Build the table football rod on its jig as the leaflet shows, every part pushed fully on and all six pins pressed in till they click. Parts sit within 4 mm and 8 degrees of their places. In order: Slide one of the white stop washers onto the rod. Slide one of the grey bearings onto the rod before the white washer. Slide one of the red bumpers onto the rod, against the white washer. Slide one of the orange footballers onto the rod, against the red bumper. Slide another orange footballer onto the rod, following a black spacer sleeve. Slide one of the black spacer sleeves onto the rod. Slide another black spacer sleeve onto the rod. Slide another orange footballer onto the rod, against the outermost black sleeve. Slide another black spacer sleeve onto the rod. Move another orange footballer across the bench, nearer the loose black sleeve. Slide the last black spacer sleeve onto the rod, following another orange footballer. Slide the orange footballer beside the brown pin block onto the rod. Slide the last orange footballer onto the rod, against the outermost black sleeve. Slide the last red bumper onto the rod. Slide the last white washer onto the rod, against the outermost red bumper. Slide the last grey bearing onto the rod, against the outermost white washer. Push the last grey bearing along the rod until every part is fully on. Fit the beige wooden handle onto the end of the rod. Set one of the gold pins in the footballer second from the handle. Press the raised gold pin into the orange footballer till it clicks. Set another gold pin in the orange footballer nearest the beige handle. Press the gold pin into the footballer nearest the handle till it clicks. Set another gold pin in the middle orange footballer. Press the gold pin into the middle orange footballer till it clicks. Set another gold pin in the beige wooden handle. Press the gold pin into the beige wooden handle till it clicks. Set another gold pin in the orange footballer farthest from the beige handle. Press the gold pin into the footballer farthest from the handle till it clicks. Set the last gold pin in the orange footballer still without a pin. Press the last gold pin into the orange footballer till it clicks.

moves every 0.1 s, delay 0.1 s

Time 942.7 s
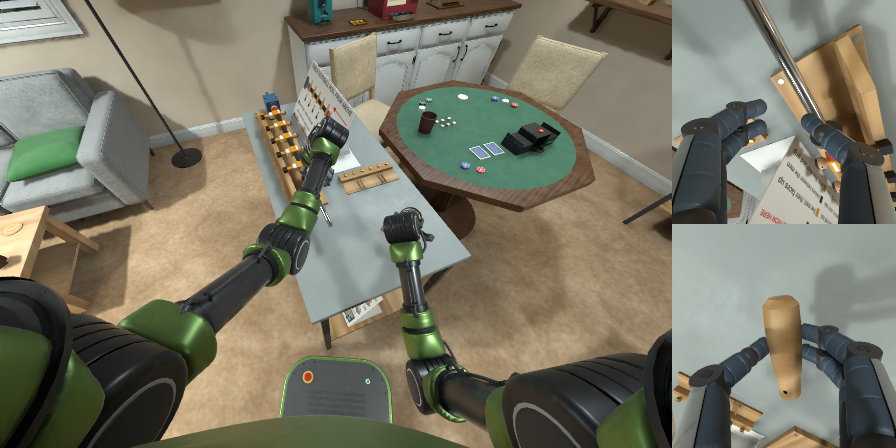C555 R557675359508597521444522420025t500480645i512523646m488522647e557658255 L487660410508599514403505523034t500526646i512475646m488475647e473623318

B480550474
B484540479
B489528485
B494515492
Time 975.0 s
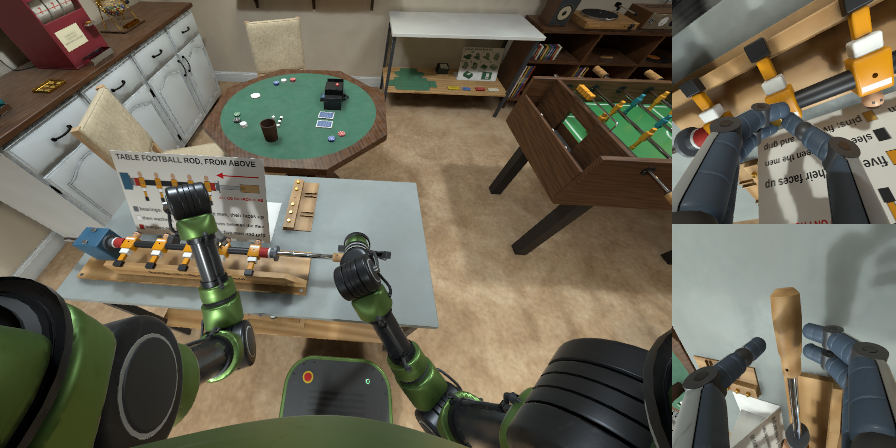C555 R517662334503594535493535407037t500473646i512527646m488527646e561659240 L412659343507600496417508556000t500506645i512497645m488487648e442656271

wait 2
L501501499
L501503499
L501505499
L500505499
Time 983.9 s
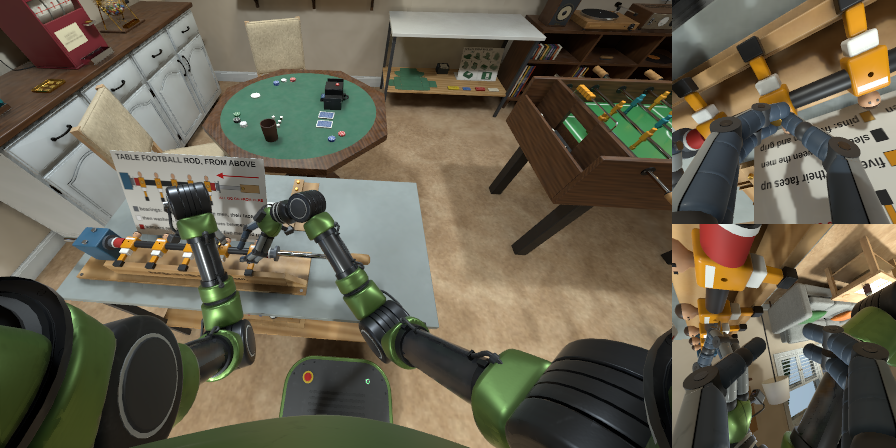C555 R439651331435556448553485417037t500473646i512527646m488527646e533647279 L411660344506600496417508556000t500506645i512497644m488487648e442656272

L500496497511500493500
L500497497513500492500
L500498497513500493500
L501500497512500493500
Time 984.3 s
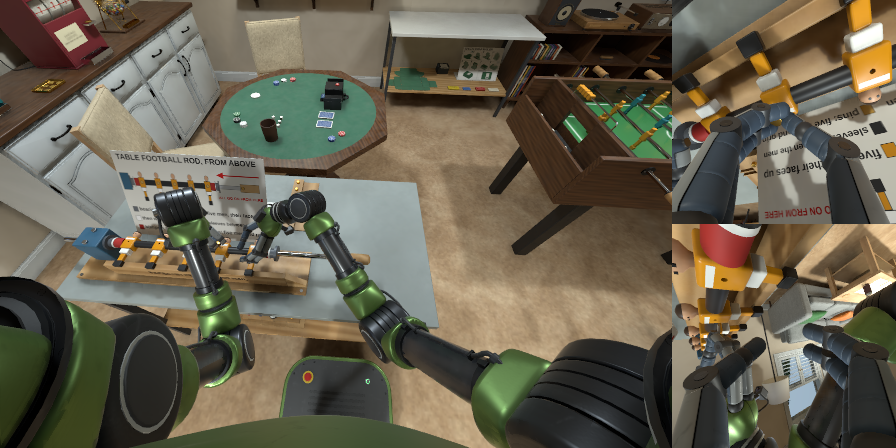C555 R439651331435556448553485417037t500473646i512527646m488527646e533647279 L411659344513599506418507557000t500505645i512497644m488487648e442657268

L501500498509500495500
L501501499506500497500
hold
hold
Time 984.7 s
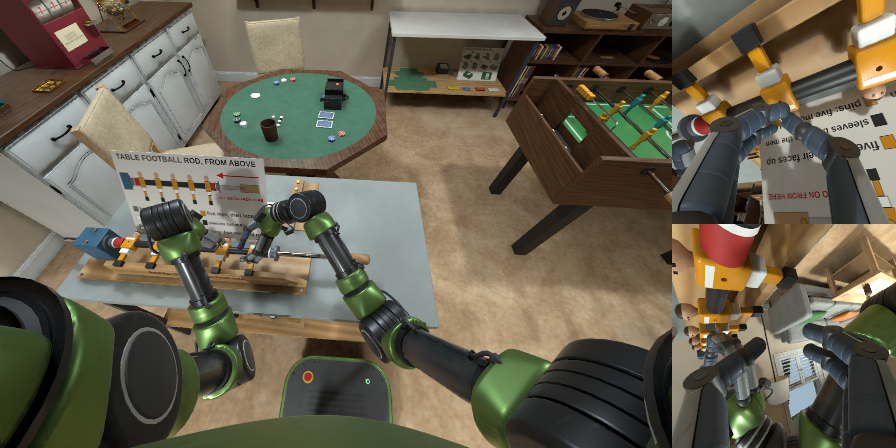C555 R439651331435556448553485417037t500473646i512527646m488527646e533647279 L411659344519597518418506557000t500505645i512497644m488487648e443658263

hold
hold
L501500498
L501501498
L501503498
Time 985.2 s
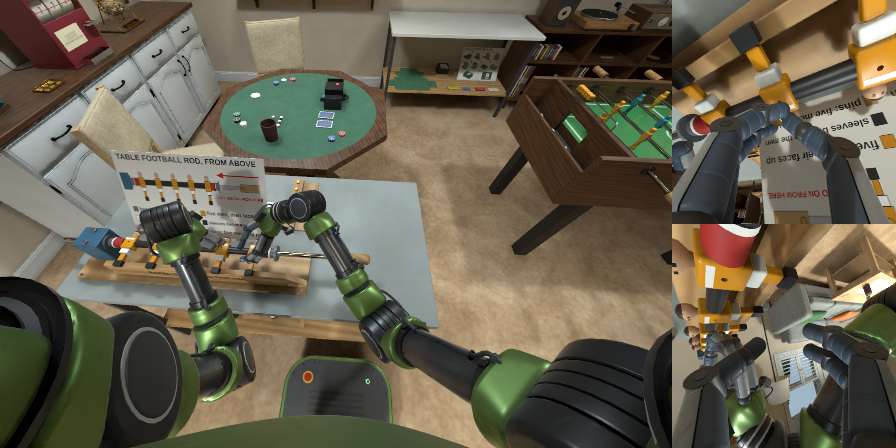C555 R439651331435556448553485417037t500473646i512527646m488527646e533647279 L411659344519596518418505557000t500505645i512497644m488487648e443658262

L501504499
L501505499
L501505499
L501505499
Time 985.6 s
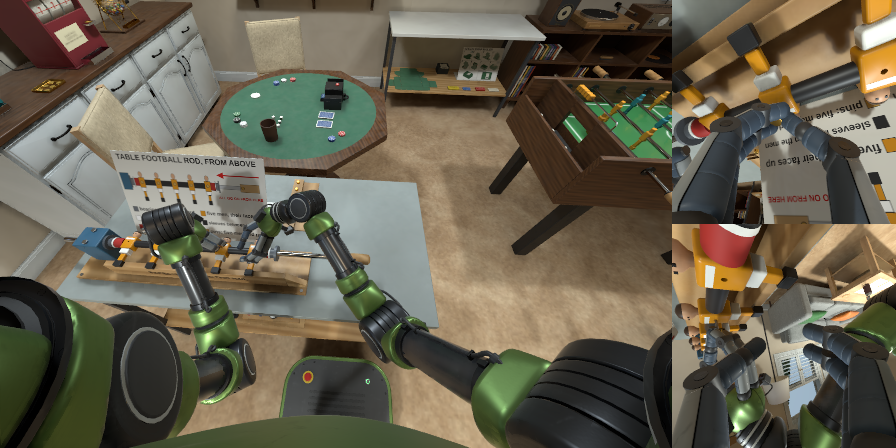C555 R439651331435556448553485417037t500473646i512527646m488527646e533647279 L412661344519596518418505557000t500505645i512497644m488487648e444658261

L501505499
hold
L501499499
hold
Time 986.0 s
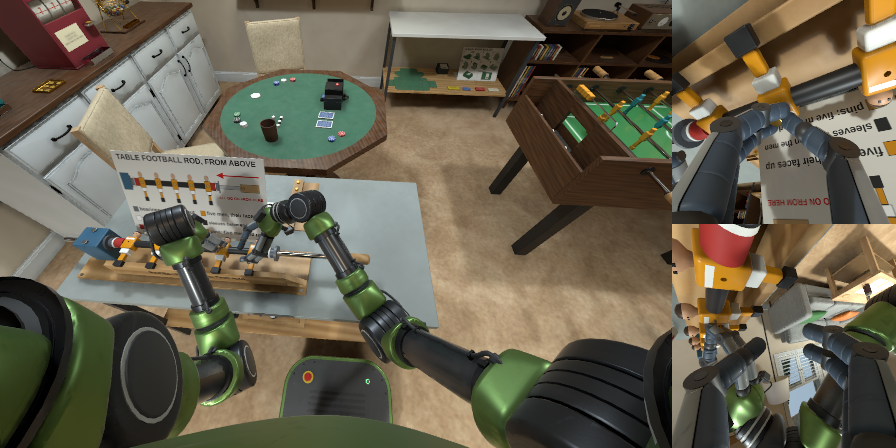C555 R439651331435556448553485417037t500473646i512527646m488527646e532647280 L411662344519596519418505557000t500505645i512497644m488487648e444658260

hold
hold
hold
hold
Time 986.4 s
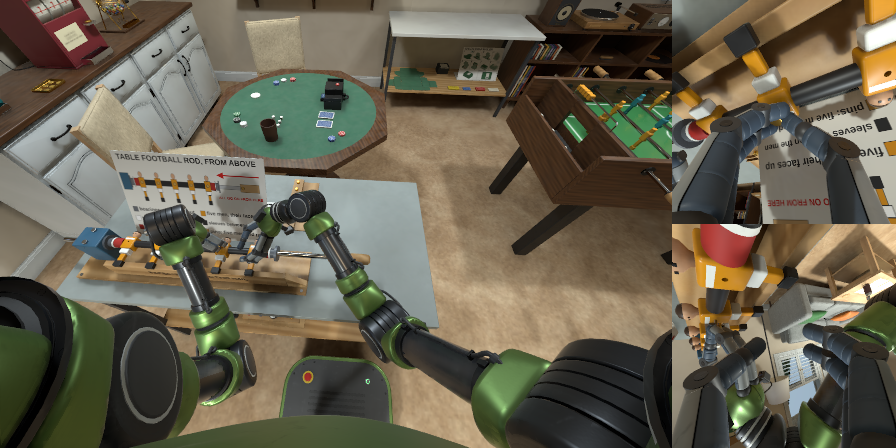C555 R439651331435556448553485417037t500473646i512527646m488527646e533647279 L412662344519596518418505557000t500505645i512497645m488487648e444658260

hold
L500499499
hold
L500500499500500499500
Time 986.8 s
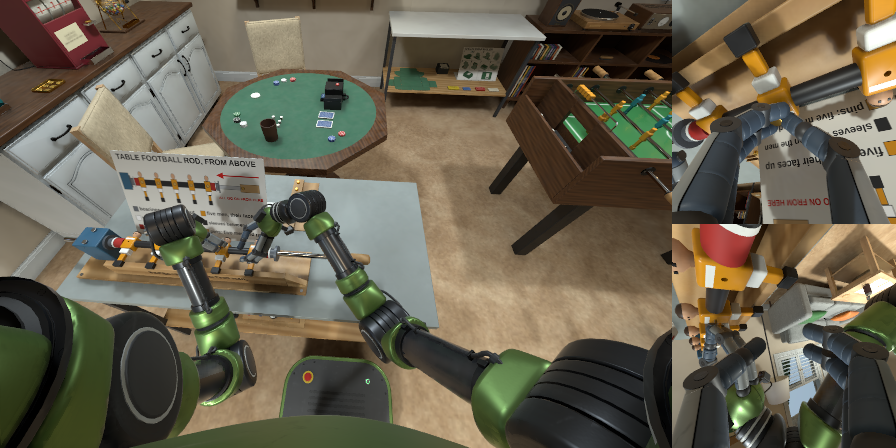C555 R439651331435556448553485417037t500473646i512527646m488527646e533647279 L412662344519596518418505557000t500505645i512497645m488487648e444658260

L500501499
hold
L500502499
hold
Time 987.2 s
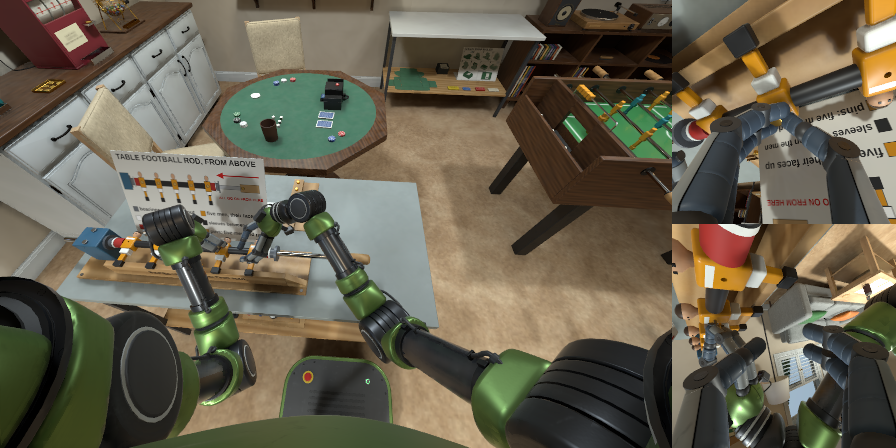C555 R439651331435556448553485417037t500473646i512527646m488527646e533647279 L411662344520596518418506557000t500505645i512497645m488487648e444658260

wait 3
Lt500495498i500499500m500510496
Lt500504499i500493501m500503497
Lt500512501i500487502m500497498
Lt500513501i500485502m500495498
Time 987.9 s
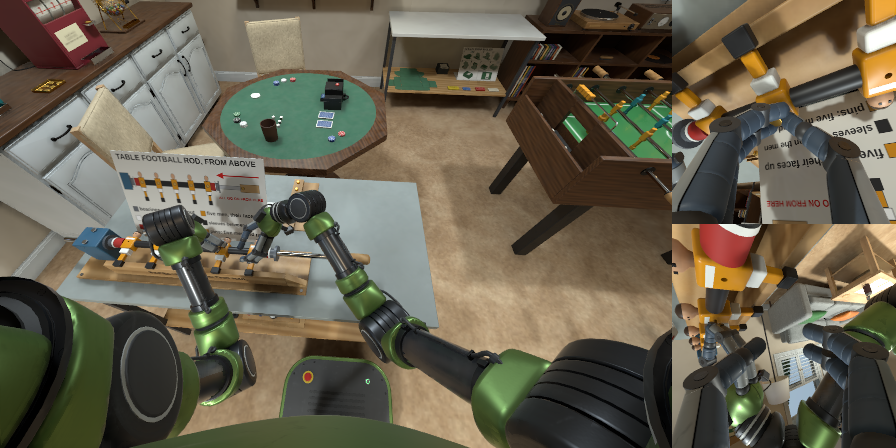C555 R439651331435556448553485417037t500473646i512527646m488527646e532647279 L411663344520596518418506557000t500506644i512497644m488486648e444658260

Lt500510501i500484503
Li500484503
Lt500501500i500485503
Li500485504m500504499
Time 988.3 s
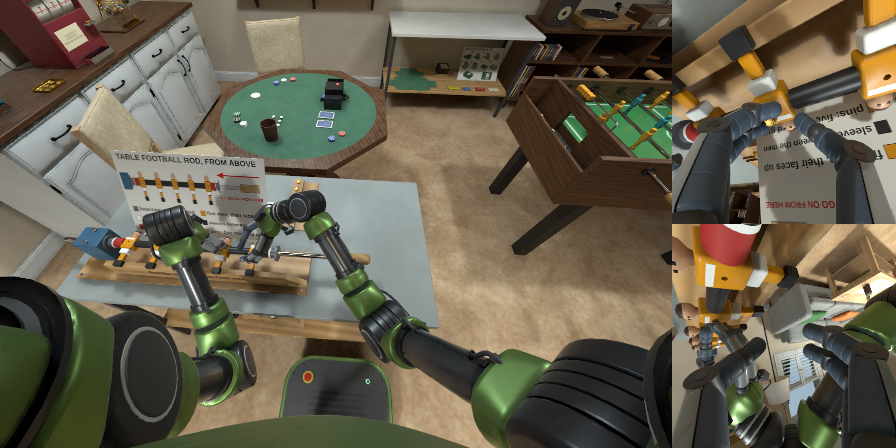C555 R439651331435556448553485417037t500473646i512527646m488527646e533647279 L411663344520596518418506557018t500519645i512489644m488478647e444658260

Li500485504m500505498
Lm500506498
L501496499m500506498
L501492499i500501500m500502500
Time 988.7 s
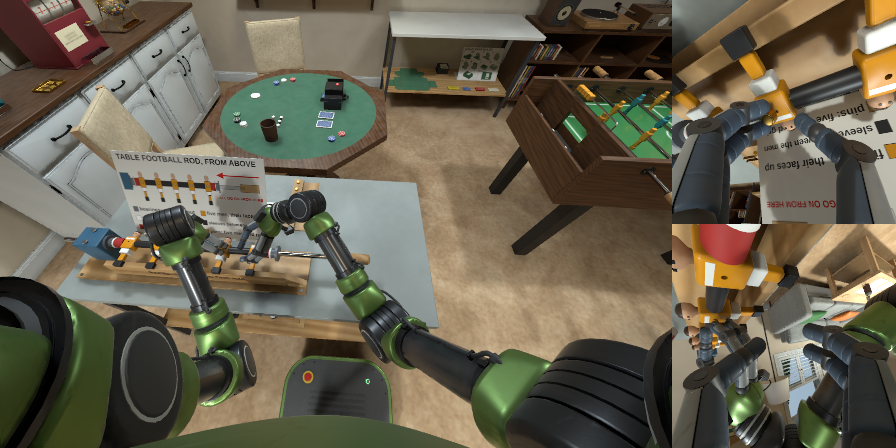C555 R439651331435556448553485417037t500473646i512527646m488527646e533647279 L411663344520596518418506557024t500519645i512475648m488481646e444658260

L501486499i500506499m500500501
L501483499i500508499m500499501
L503480498496501503500i500506499
L507480497489501507500i500504499
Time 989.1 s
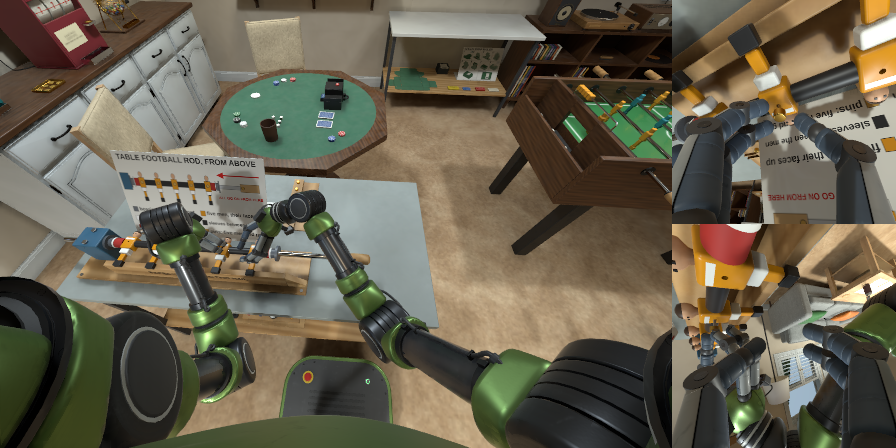C555 R439651331435556448553485417037t500473646i512527646m488527646e533647279 L411660344520596518418506557022t500519645i512478647m488482646e443658262

L510482497484500510500
L512487497481500511500
L509492497485500509500
hold
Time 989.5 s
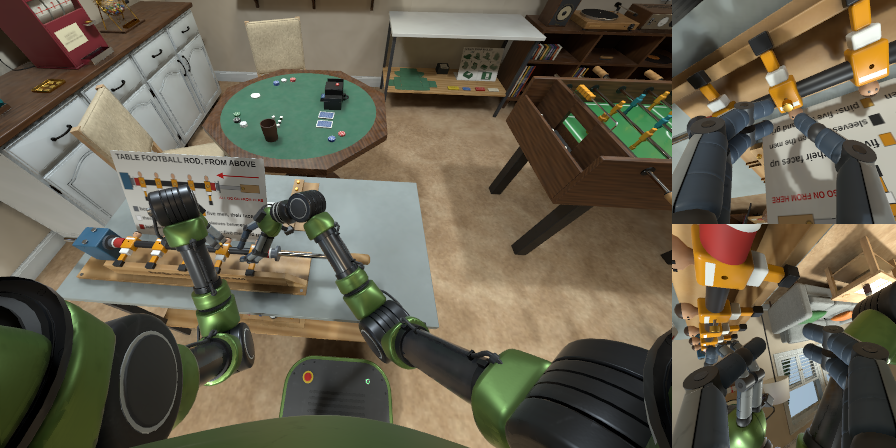C555 R439651331435556448553485417037t500473646i512527646m488527646e533647279 L413654343511599504418507557020t500519645i512482646m488482646e442656271

L502497498
hold
L501499499
hold
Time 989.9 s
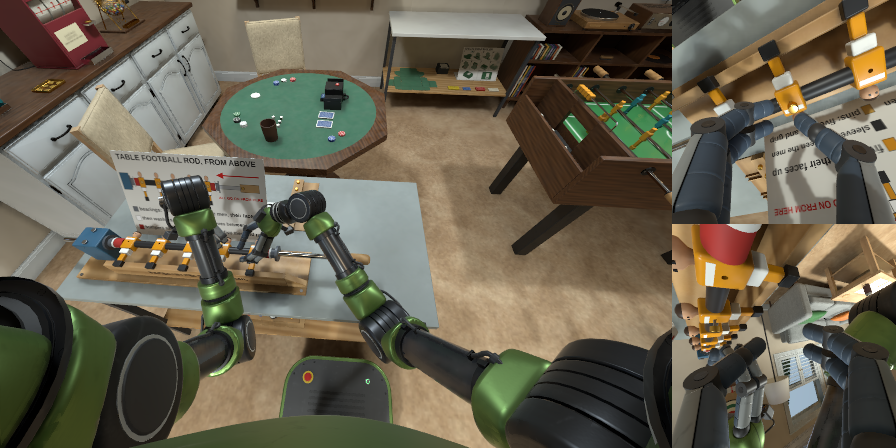C555 R439651331435556448553485417037t500473646i512527646m488527646e533647279 L414653342507600496418508556020t500519645i512482646m488482646e442655274

hold
R508499499t500503499i500499500m500499500 L506502496
R517499498t500506499i500496500m500495500 L510504493
R531499497 L510504492
R541499496t500505500i500496500m500495500 L506501495
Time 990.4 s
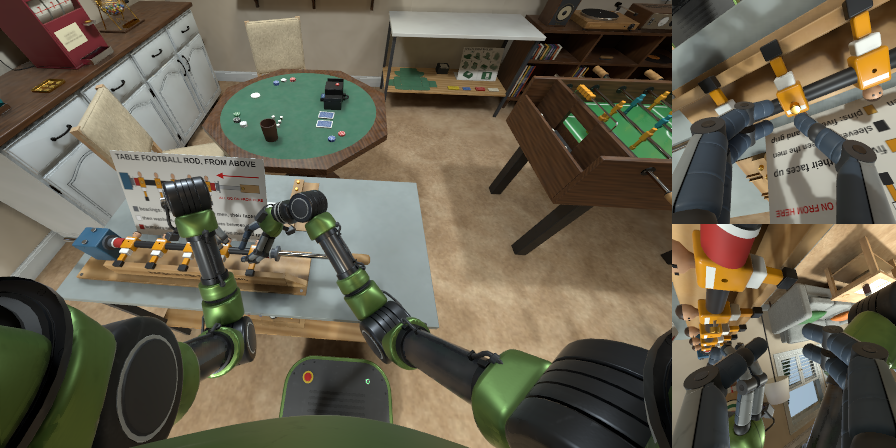C555 R441651331435556448553485417033t500475645i512526646m488525646e534648279 L416654341507600496418508556020t500519645i512482646m488482646e443656273

R542499496i500496500m500496500
R536500497i500496500m500496500
R523499497i500500501m500499500
Rt500504499i500498499m500498499
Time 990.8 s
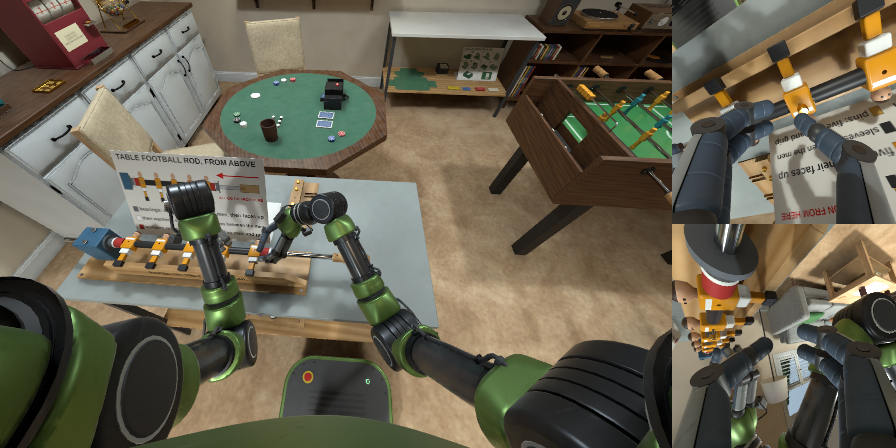C555 R454651330435556449553486416023t500480645i512521646m488520646e540651275 L417654341507600496418508556020t500519645i512482646m488482646e443656272

Rt500501500i500498500m500499500
R501500499t500502500m500498500 L501499499
Rt500505498i500495499m500496499
Rt500499500i500499500m500500501
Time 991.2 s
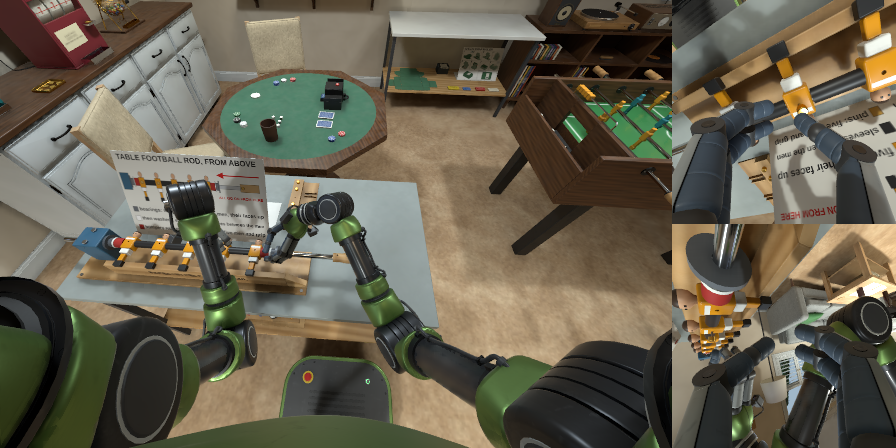C555 R457651330435556449553485417019t500482645i512519646m488518646e541651275 L417654341507600496418508556020t500519645i512482646m488482646e443656271

Rm500501501
L501500499
L501505499499499501500
L502510499
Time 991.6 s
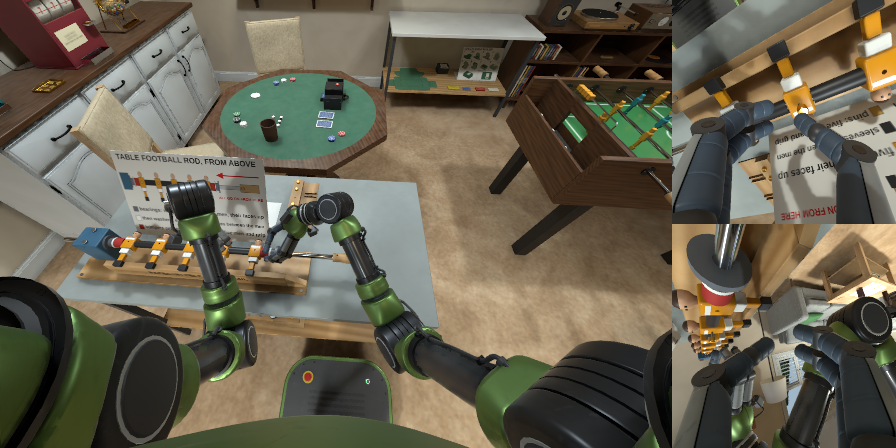C555 R457651330435556448553485417019t500481645i512518646m488518647e541651275 L417655341507600496418508556020t500519645i512482646m488482646e443656271

L502512499
L502510499
L501508499
L501508499
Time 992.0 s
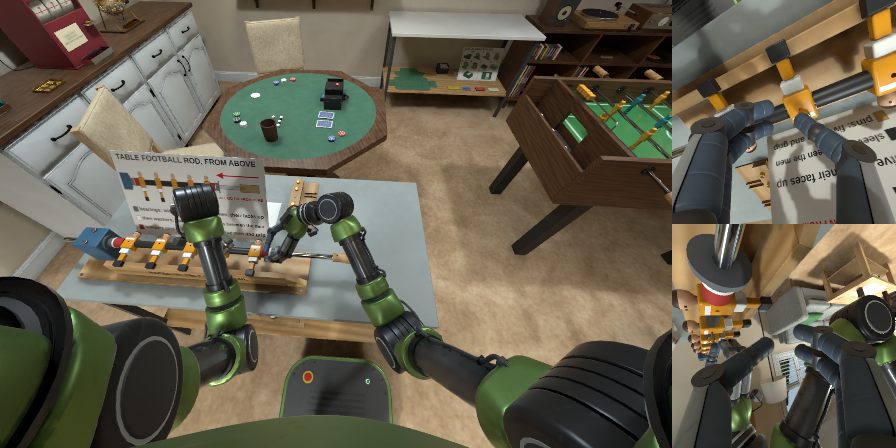C555 R457651330435556448553485417019t500481645i512518646m488518647e541651275 L417658341506600495417508556020t500519645i512482646m488482646e444657269

L501509498
L501511499
L501511499t500503501
L501512499
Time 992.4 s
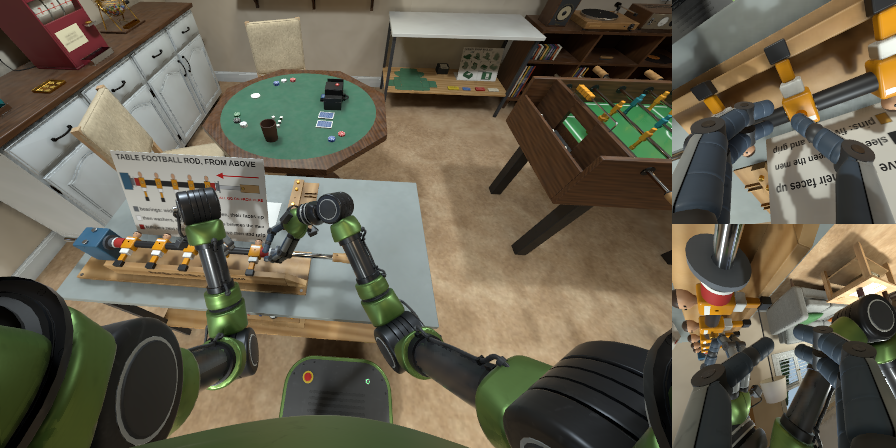C555 R456651330435556448553485417019t500481645i512518646m488518647e541651275 L417661341506600496417507556016t500515644i512482646m488482646e444657268

L501511499t500506503
Lt500508504
Lt500510505
L501509499t500512505
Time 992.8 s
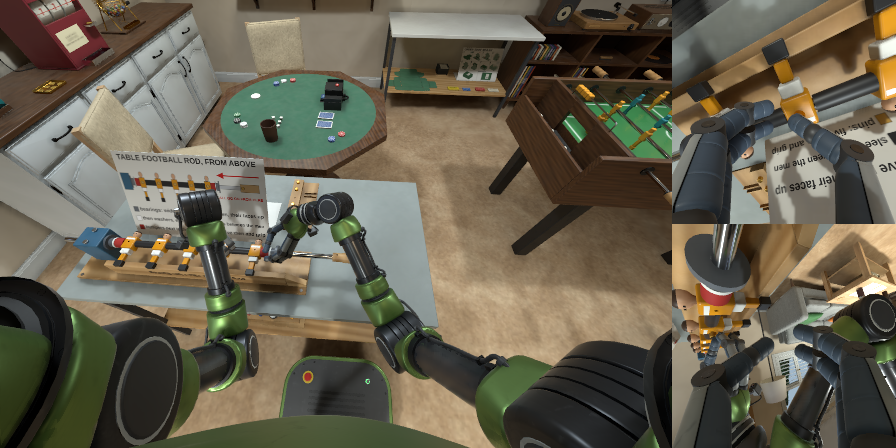C555 R456651331435556449553485417019t500481645i512518646m488518647e541651276 L417661341505600496417506556014t500513642i512482646m488482646e445657267

Lt500512505
Lt500513505
R503498498 L501503499t500514505
R508495496 L500497499t500515505
R516490493 L505489502499501500500
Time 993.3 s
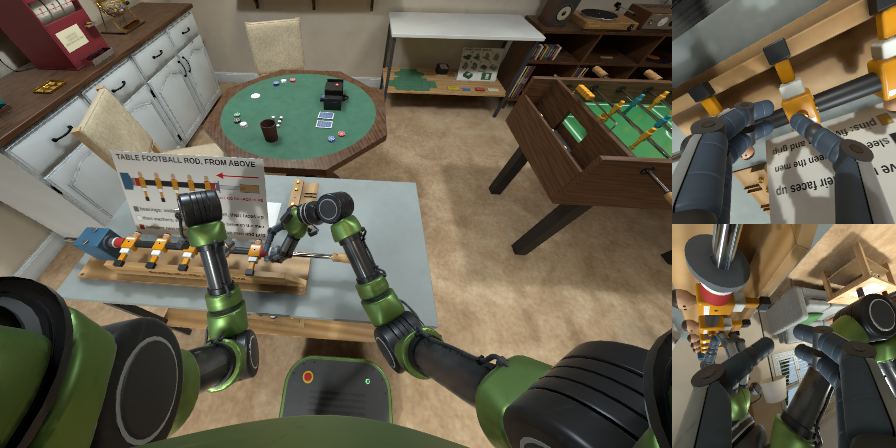C555 R457651330435556449553485417019t500481645i512518646m488518647e541651276 L417661341505600496417507556016t500516645i512482646m488482646e444657267

R525484488 L513482507500504501500t500515504
R536478483 L529481514501507503500t500507501
R546473478 L546487522502510505500t500494498
R552470476 L559497528502512506500t500490497
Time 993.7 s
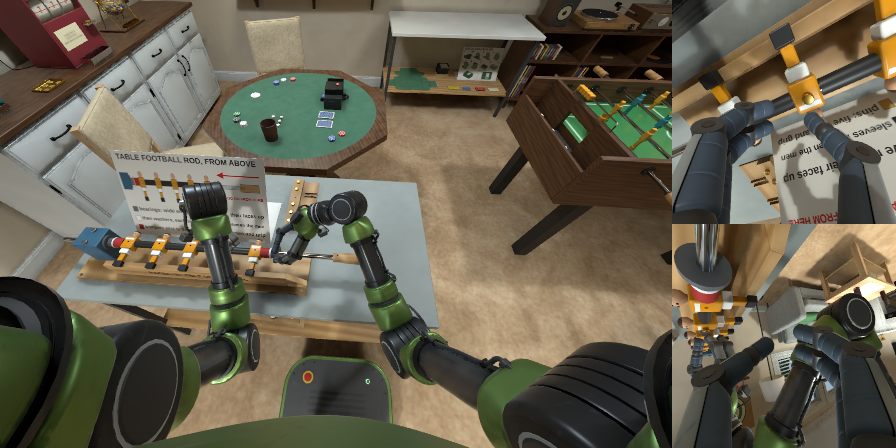C555 R466645326435556449553485416019t500481645i512518646m488518647e545653272 L423657343503600496420505560030t500529649i512482646m488482646e446656270

R555469475 L565506532501513505500
R553470476 L564513534501512504500
R550471476 L562517536501511503500t500498499
R543475479 L558521539501510503500
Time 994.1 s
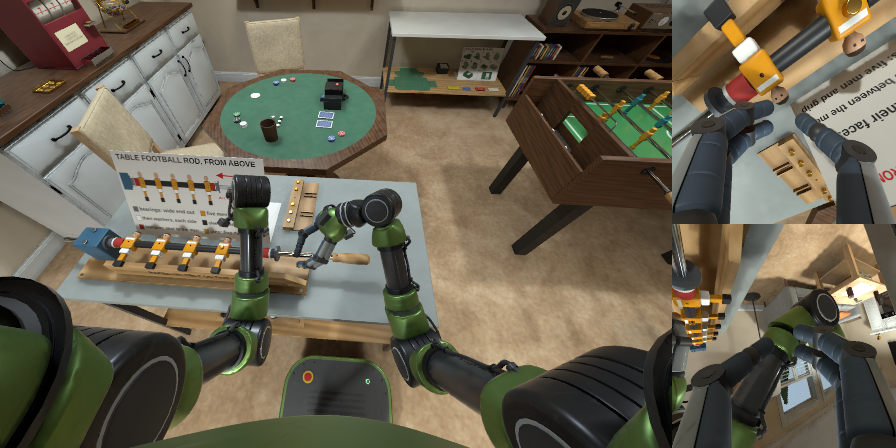C555 R484635318434556449553486416019t500481645i512518646m488518647e550655268 L443659355496600497429500570021t500520646i512482646m488482646e451655275

R535480482 L552525543502510502500
R524486488 L538528547502507500500
R513492493 L520530549502503497500
L503528546501499495500
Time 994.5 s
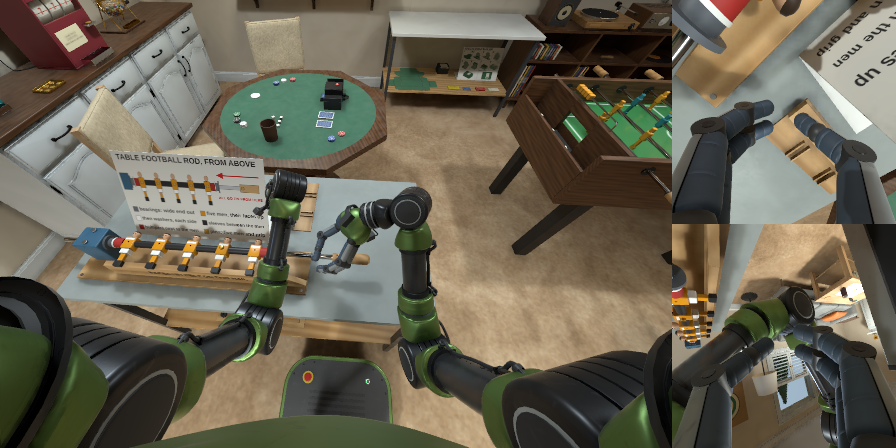C555 R495629313434556449553486416019t500481645i512518646m488518647e554656267 L459667370493600498437497577020t500519645i512482646m488482646e457653282

L492523538502497494500
L489516525502496495500
L492508512
L496502504
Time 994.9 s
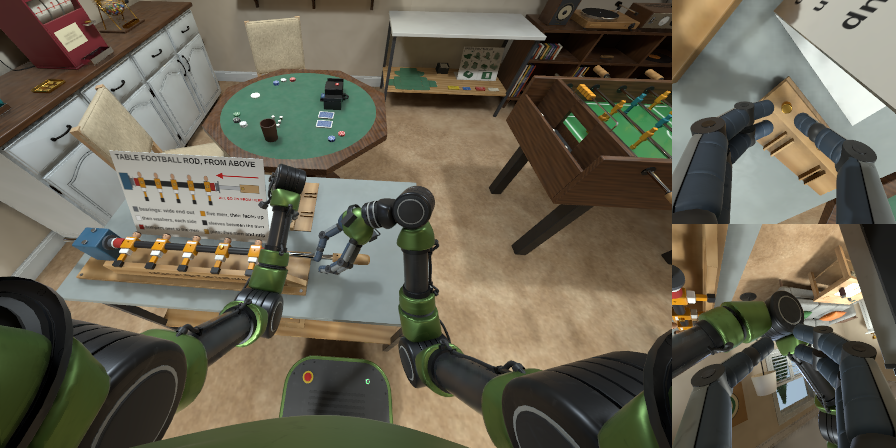C555 R496628312435556449553485417019t500481645i512518646m488518647e554656267 L458675382499600499434500575020t500519645i512482646m488482646e457649289

hold
hold
hold
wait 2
L500507499
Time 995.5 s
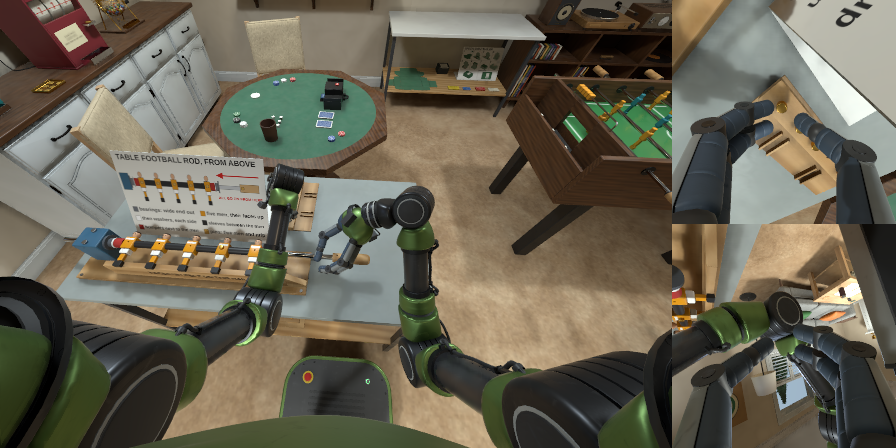C555 R496628313435556448553485417019t500481645i512518646m488518647e554656267 L458675383500600500434500575020t500519645i512482646m488482646e456649290

L500514499
L500518499500501499500
L500516499
L500512499
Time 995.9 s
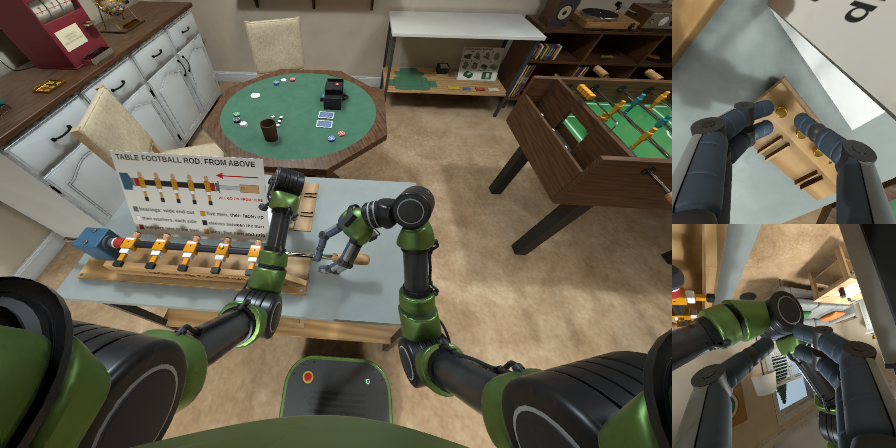C555 R495628313435556448553485417019t500481645i512518646m488518647e554656267 L458679383500600500434500575020t500519645i512482646m488482646e456650289

L500509499501500500500
hold
hold
hold
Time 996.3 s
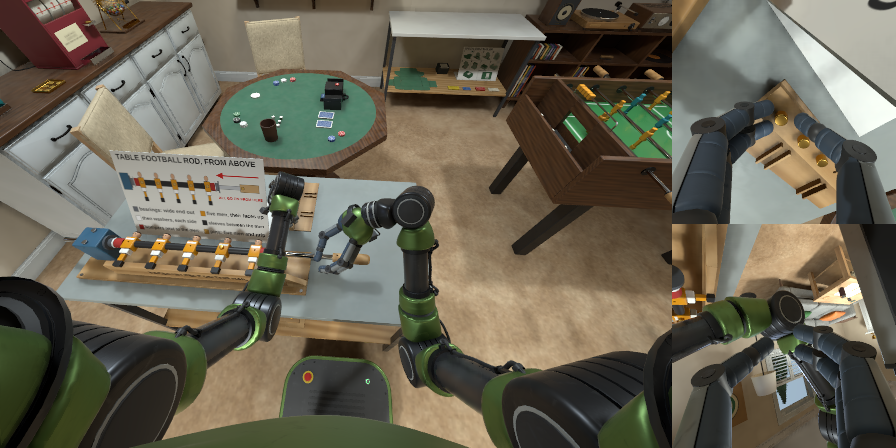C555 R496628313435556448553485417019t500481645i512518646m488518647e554656267 L458683383500600500434500575020t500519645i512482646m488482646e456650287

Lt500496500i500504500m500504500
Lm500505500
Lt500495500i500504500m500505500
Lt500495500i500504500m500505500
Lt500495500i500504500m500505500
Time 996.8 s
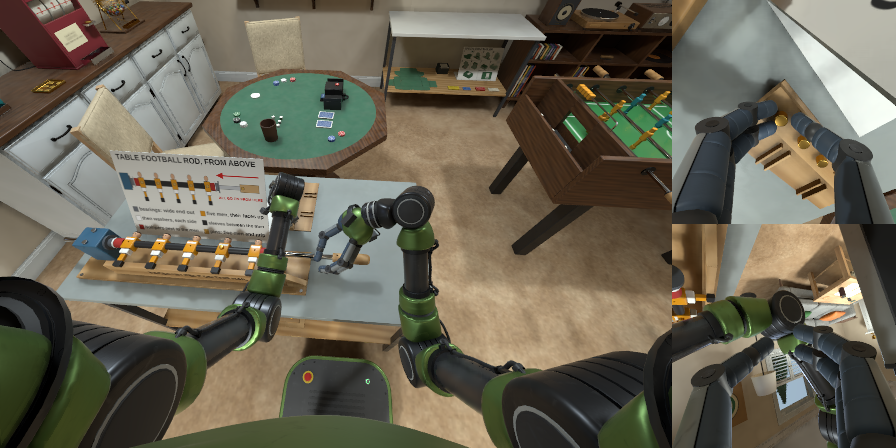C555 R496628313435556448553485417019t500481645i512518646m488518647e554656267 L458683383500600500434500575012t500515645i512485646m488486647e456650287

Lt500495500i500504500m500505500
Lt500495500i500505500m500505500
Lt500499500i500501500m500501500
Lt500496498i500503499m500503498
